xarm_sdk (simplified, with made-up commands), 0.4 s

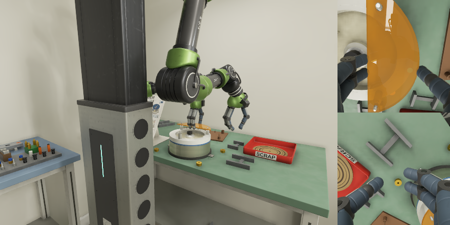R 337 -267 163, 0 0 -100, -77 64 0, 30, tips 0 -24 145, 12 23 146, -12 23 146. L 381 -42 128, -1 1 -100, 100 1 -1, 69, tips 0 42 145, 12 -44 147, -12 -44 146. Base. Camera -543 -542 409, 79 58 -20, 59 -81 -1
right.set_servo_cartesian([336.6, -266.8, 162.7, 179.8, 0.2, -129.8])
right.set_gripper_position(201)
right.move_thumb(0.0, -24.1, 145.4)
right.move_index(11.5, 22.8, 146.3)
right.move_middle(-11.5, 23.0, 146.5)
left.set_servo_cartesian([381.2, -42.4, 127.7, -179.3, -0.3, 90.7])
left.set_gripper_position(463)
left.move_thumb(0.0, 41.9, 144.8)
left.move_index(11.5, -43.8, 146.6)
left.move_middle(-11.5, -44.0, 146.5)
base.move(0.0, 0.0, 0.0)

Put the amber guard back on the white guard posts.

right.set_servo_cartesian([336.7, -266.8, 162.7, 179.8, 0.2, -129.8])
right.set_gripper_position(203)
right.move_thumb(0.0, -24.1, 145.3)
right.move_index(11.5, 22.9, 146.2)
right.move_middle(-11.5, 23.0, 146.1)
left.set_servo_cartesian([381.2, -42.3, 120.4, -179.3, -0.3, 90.8])
left.set_gripper_position(476)
left.move_thumb(0.0, 43.6, 144.9)
left.move_index(11.5, -45.5, 146.6)
left.move_middle(-11.5, -45.7, 146.4)
base.move(-0.1, -0.1, 0.0)
